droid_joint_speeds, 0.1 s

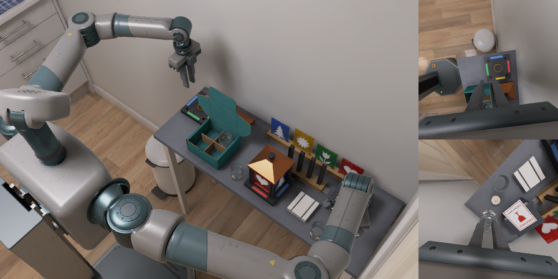R joints 86 76 -97 87 78 -73 67, 576 -659 148, 13 -17 -98, 80 61 0, 20. L joints 93 28 -93 87 92 -88 -31, 669 139 231, 0 0 -100, 100 0 0, 24. Torso joints 767. Base. Camera -80 -713 1405, 40 42 -81, 64 -76 -7

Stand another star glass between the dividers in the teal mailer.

[0.23, 0.05, 0.22, 0.43, 0.05, -0.40, -0.19, 0.80, 0.00, 0.00, 0.00, 0.00, 0.00, 0.00, 0.00, 0.81, 0.000, 0.000, 0.000, 0.00]
